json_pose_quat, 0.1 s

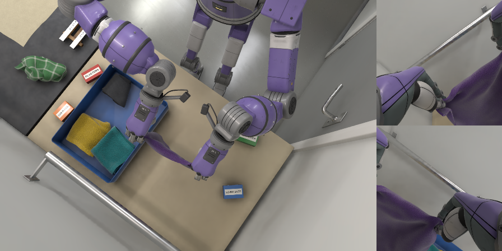R 560 -45 323, 26 -3 -96, 95 -14 26, 1, tips 13 44 121, 19 59 125, 3 60 125, -12 54 122. L 587 147 322, 25 -3 -97, -96 13 -26, 0, tips 16 -42 125, 22 -52 126, 3 -51 125, -12 -43 120. Base. Camera 615 128 1302, -14 -6 -99, -40 92 0
{"right": {"position": [0.560, -0.045, 0.323], "rotation": [0.100, 0.748, 0.650, 0.089], "gripper": 0.001, "thumb": [0.013, 0.044, 0.121], "index": [0.019, 0.059, 0.125], "middle": [0.003, 0.060, 0.125], "ring": [-0.012, 0.054, 0.122]}, "left": {"position": [0.587, 0.147, 0.322], "rotation": [0.085, -0.651, 0.748, -0.096], "gripper": 0.000, "thumb": [0.016, -0.042, 0.125], "index": [0.022, -0.052, 0.126], "middle": [0.003, -0.051, 0.125], "ring": [-0.012, -0.043, 0.120]}, "base": [0.000, 0.000, 0.000]}

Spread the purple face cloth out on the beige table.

{"right": {"position": [0.561, -0.045, 0.322], "gripper": 0.000, "thumb": [0.018, 0.064, 0.111], "index": [0.020, 0.043, 0.118], "middle": [0.004, 0.050, 0.121]}, "left": {"thumb": [0.019, -0.075, 0.109], "index": [0.018, -0.030, 0.116], "middle": [0.004, -0.042, 0.120]}}
